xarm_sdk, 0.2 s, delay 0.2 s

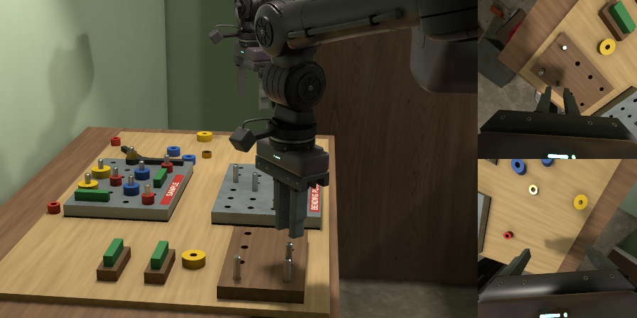R 443 -333 120, 0 0 -100, 50 -87 0, 110. L 330 296 97, 0 0 -100, 63 -78 0, 24. Base. Camera 297 1242 523, 11 -94 -33, -99 -11 0
right.set_servo_cartesian([443.4, -333.5, 119.6, 180.0, 0.1, 29.9])
right.set_gripper_position(850)
left.set_servo_cartesian([330.3, 295.9, 96.7, -180.0, -0.2, 38.9])
left.set_gripper_position(182)
base.move(0.0, 0.0, 0.0)

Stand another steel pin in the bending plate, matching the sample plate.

right.set_servo_cartesian([443.9, -333.7, 119.3, 180.0, 0.1, 29.9])
left.set_servo_cartesian([330.4, 294.3, 69.5, -179.9, -0.1, 38.9])
base.move(0.0, 0.1, 0.0)
